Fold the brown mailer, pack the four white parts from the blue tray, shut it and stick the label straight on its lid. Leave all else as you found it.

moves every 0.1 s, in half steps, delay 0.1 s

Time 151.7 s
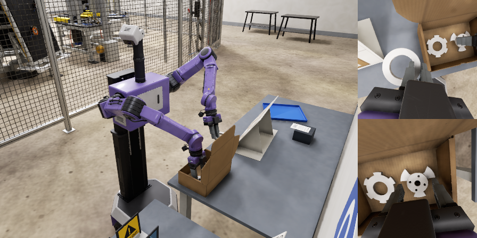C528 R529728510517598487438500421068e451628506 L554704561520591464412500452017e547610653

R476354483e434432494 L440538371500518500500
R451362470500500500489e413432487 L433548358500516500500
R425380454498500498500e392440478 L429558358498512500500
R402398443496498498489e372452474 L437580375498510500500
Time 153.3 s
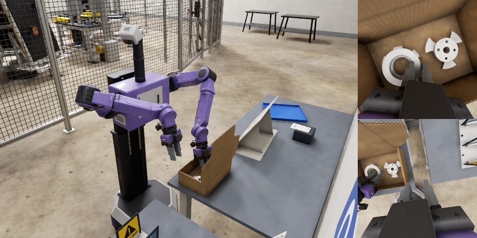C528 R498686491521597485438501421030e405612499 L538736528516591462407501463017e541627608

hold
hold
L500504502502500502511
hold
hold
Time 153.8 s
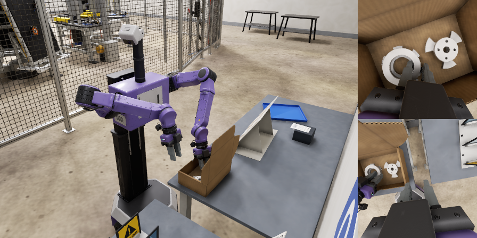C528 R498686491520597485438500421030e405612499 L538736528516591462407500463028e542627608

hold
hold
hold
L500494500
L500484500
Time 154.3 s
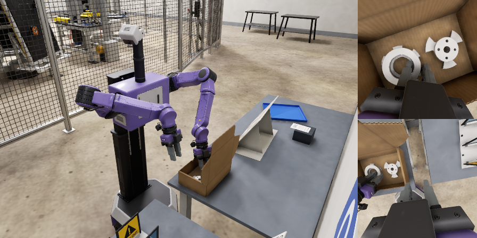C528 R498686491520597485438500421030e405612499 L538736528515591462407500463028e542628608

L500464500
L500440500e503470525
R504494499500484500500 L500410500e505456541
R513486496500456498500 L500376500e505444555
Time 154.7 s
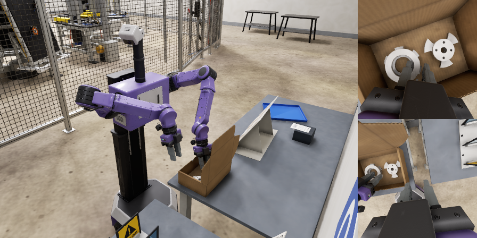C528 R498686491520597485439500421030e405612499 L538731528515591462407500463028e542625610

R519480490500426498500 L507352507500508500500e513442574
R524476487501408496500 L518342518502520500500e526454596
R526474487502400496500 L535348539506542501500e545480619
R526474487502398496500 L555362559508564501500e562512635
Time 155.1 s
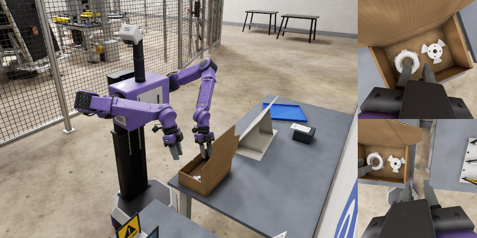C528 R500683490525597493469501405030e404616496 L539710529514591462406500467028e543617619

R528472489502396496500 L573378578510582501500e565536639
R526472489501396494500 L583392589510594501500e558552628
R526472489503396494500 L587400594510598501503e543552608
R524474487503396494500 L591402596510600501500e530544582
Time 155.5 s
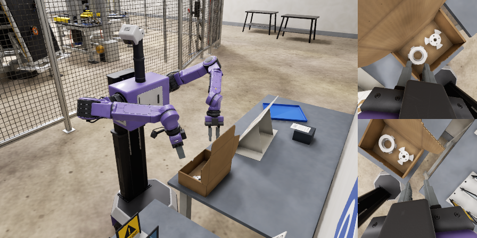C528 R505679488526596508522502403030e406623493 L549691540499593464400501506030e552620639

R536478474502400496500 L599412579510596501500e519536541
R560484455501408496500 L619428549510586501500
R585494436501426496500 L628454508508566503500
R602504424 L629480470506542503500
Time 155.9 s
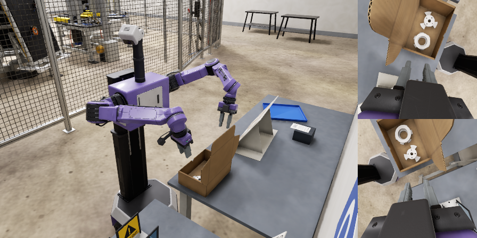C528 R510676484520595522567503426030e415626492 L564678551483595473414499551031e556626649

R605514421500476498500 L616500444
R580512440 L583508448
R547508464
L520502484
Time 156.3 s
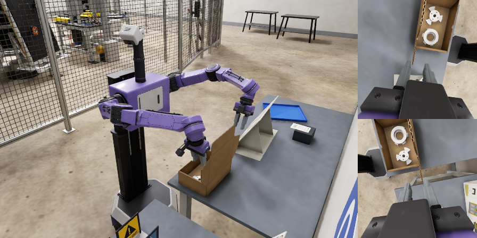C528 R525677473517595526578503437030e439632497 L581677544478595478422497563031e555629633

hold
hold
hold
R507534507500498500500 L493534493498496498500
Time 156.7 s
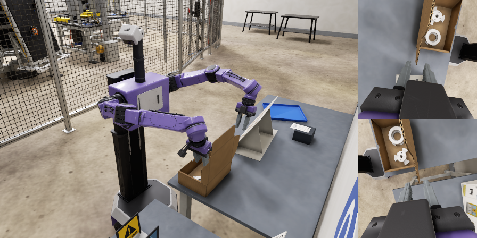C528 R526677472518595525578502437030e443633499 L582677543479595477422497563031e555630630

R512564518 L483564488498494498500e510520513
R513584524 L480584485e513530510
R513580522 L482582484e510532501
R512564516 L486564486e506526497
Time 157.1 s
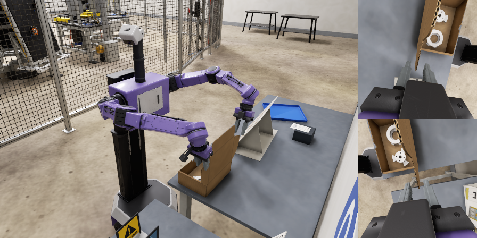C528 R527686474517595525578502438030e443635498 L580686542480595476421498561031e556633631

R509544511498500498470 L489544489500498500469
R505524507 L493524493
L496512498
R501508504500500500500 L498508500500500500500
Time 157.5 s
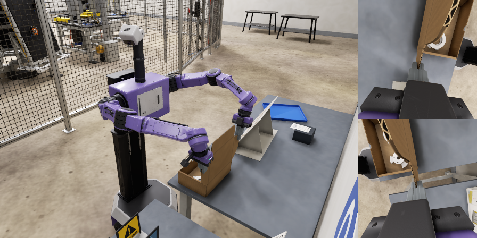C528 R529692476518595524578501438002e442638497 L579692540481595476420499560002e556636630

hold
hold
R502508502500502500500 L498508498502498502500
R499508506500516500500 L494508501502486500500
R495508511500532500500e462488483 L487508504502468500500
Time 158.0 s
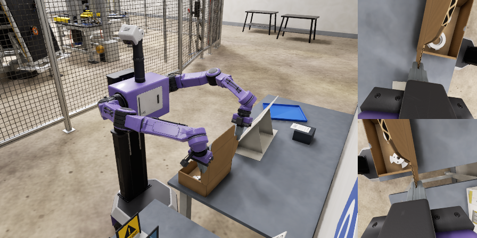C528 R528692476518595524578501437002e442638497 L579692540481595476420499560002e556636630

R490508517500550500500e446478479 L481508508502450500500
R487508523500564500500e438470480 L475508509502436500500
R487508527500576502500e437460488 L471508508502426502500
R488508531500582502500 L467508506502418502500
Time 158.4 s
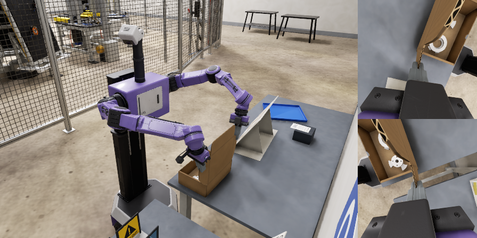C528 R527692478523595520564500423002e435635494 L577692541487595472409500542002e557632635

R490508533500586502500 L465508504502416502500
R492508535500588500500 L464508499502414502500e477444505
R495510536500588500500 L462508497502414500500e470442494
R497510538498586498500 L460508495500416500500
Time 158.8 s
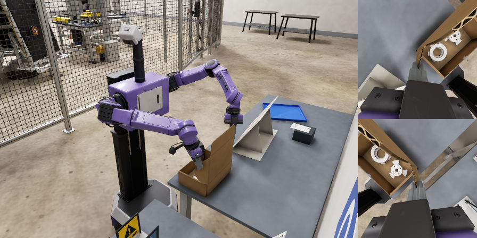C528 R524692483531595506520499402002e426625495 L572692542502595468400500495002e554622640

R497512538499584496500 L460510495496418498500
R497514538497582492500e507434541 L459512493495420495500
R497514540496580487500e516432548 L459514493491422495500
R497516538494576485500 L459516493487426492500
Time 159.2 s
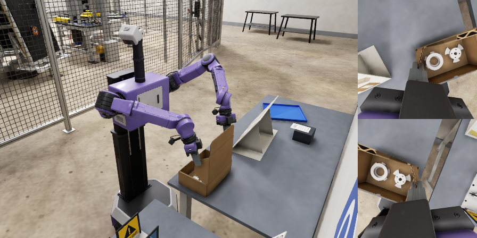C528 R524692488533594492482498402002e426617499 L567692542516594469409502458002e549614638

R495520538492568481500 L460518495483434490500
R493522535491558477500 L462522499480442485500e414438447
R488526531487542472500 L463526505476458481500e412442450
R483528526484526470500e531436591 L466528512475474477500e405448452
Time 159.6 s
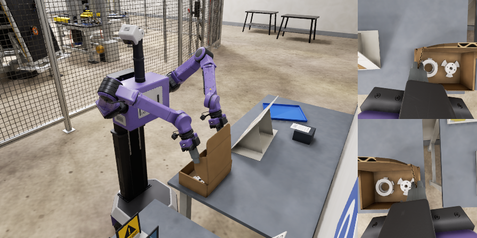C528 R523694494537589475447498415002e429606508 L561694541534589470431502427002e537603630

R475532523480514469500e533444591 L470532516475488473500e394454448
R469536522475506471500 L471536523475496471500
R467540524475502471500 L470538526476498469500
R467542524475500471500 L470542526474500468500
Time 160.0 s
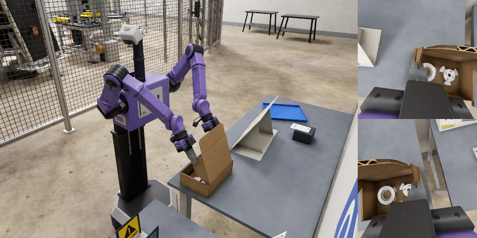C528 R521698497549578461437500422002e433597521 L556698543550578463440500420002e521595622

R473542521476498469500 L473542523474500468500e501524460
R478538515477498471500 L480540518475502471500e531536466
R486528512484498480500e508548451 L486530512482502480500e532532474
R493516507491500489500 L491518507e524522485
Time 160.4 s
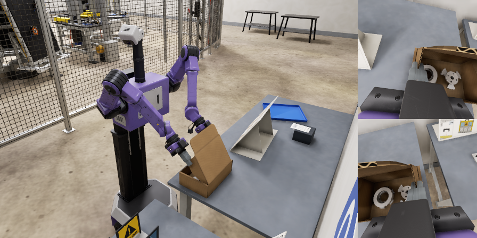C528 R516703500561563452438500421002e433603513 L552703546562562453439501421002e518597616

hold
hold
L498504502
hold
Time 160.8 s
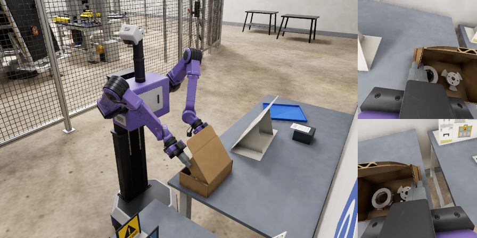C528 R515705501565557449439500421002e433607509 L551705547565557449439500421002e521600614

L498504502502500502518
Le509502505
L500500500
hold
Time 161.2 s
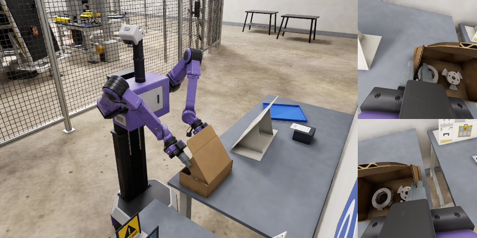C528 R515705501565557450439500421002e433606510 L551706547565557450439500421020e521600614

Le513504506
hold
L498494502500500500504e521504513
L478468517e506482535
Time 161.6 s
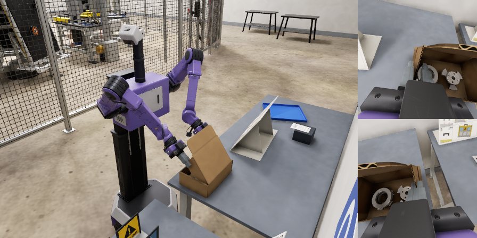C528 R515705501565557450439500421002e433606510 L551705547565558450439500421024e523600615

L461438537502502502505e510464578
L470416563514512514500e514444645
L492410582529526528510e502436694
L505412573534540533500e476438692
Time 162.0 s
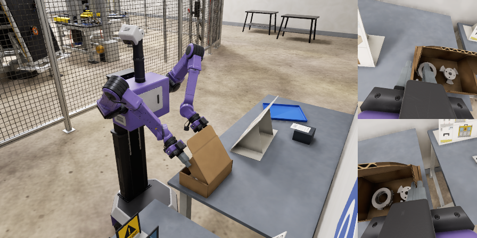C528 R515705501565557450439500421002e433606510 L547697553562561451437501422039e524596624

L502416547532550530500e473460666
L494418517527554526500e502494639
L487416494526560521512e563542627
L481406477528572518500e609584609
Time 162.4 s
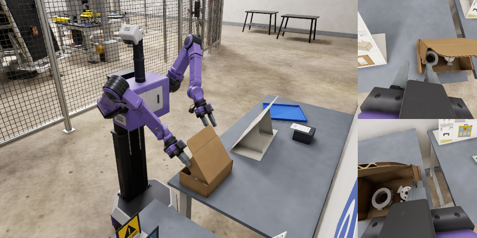C528 R515705501565557450439500421002e433606510 L548685561540577451421503439050e522589650

L474398464532586514510e614594567
L464398451537594507500e588572505
L452406431539594491507e546532441
L437430405540588469500
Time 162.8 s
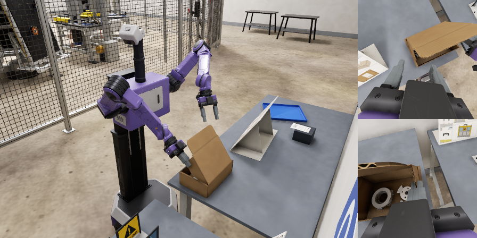C528 R515705501564558449438500421002e433606510 L544670556516587454403506477068e537600663

L429454380537578448506
L422474365533570432500
L420484355528566423506e408470321
L418488353526564419500e395486325
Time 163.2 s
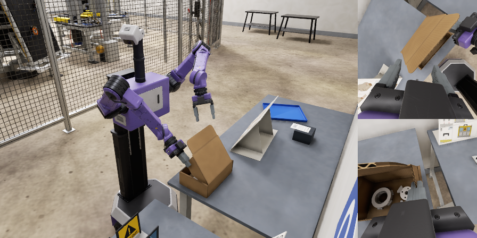C528 R515705501564558449438499421002e433606510 L534663539522591465407530520080e535597643

L431498362521556426500
L461516394515540447500
L491530430
L508528465
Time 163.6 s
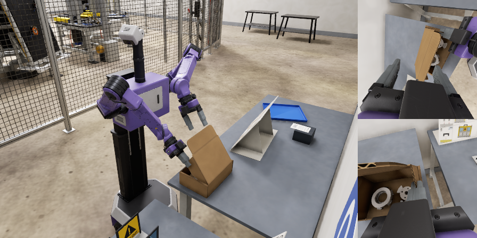C528 R515705501564557449439499421002e433606510 L525663520543584466432555549080e520596619

hold
hold
hold
hold
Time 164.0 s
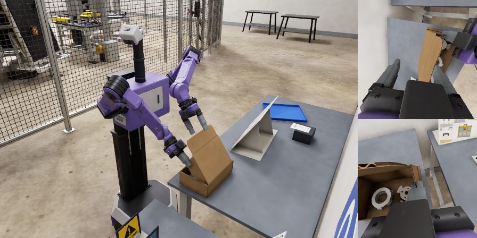C528 R515705501564557449438499421002e433606510 L526666517545582465435557550080e519598615

hold
hold
hold
L500500498
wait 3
L509506495500502500500
L515512492500504500500
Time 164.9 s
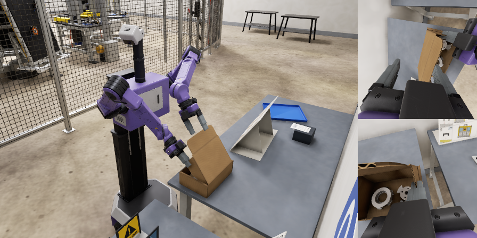C528 R515705501564557449438499421002e433606510 L526666517545582465435557550080e519598615

L515514492
L511516493
L504514499
L498518502
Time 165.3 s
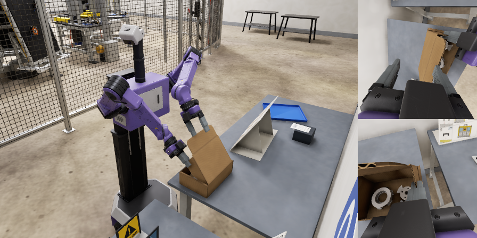C528 R515705501564557449438499421002e433606510 L528667516545582464436557551080e520599614

L495522505
L493526505
L495522505
R500502500500500500518
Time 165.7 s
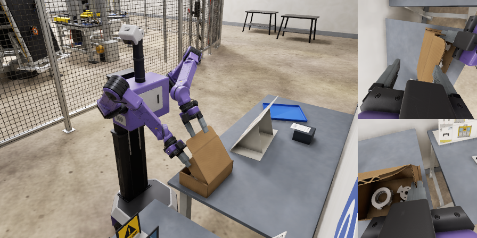C528 R515705501564557449438499421002e434607510 L526670517544582464436557551080e520599614

hold
hold
hold
hold
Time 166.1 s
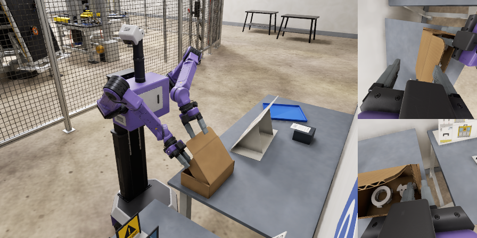C528 R515706501564557449438499421020e434607510 L526671517544582464436557551080e520599614

hold
R498494502502500500504
R480468518
R460442533
R460442533500500500500
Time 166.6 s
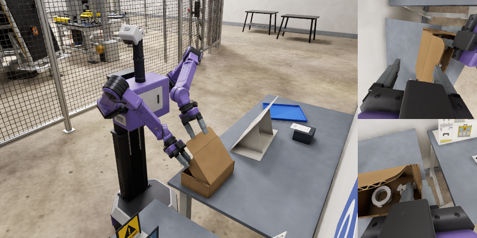C528 R514705502564558449438500421024e433606510 L526671517545582464436557551080e520599614

R471460525
hold
hold
hold
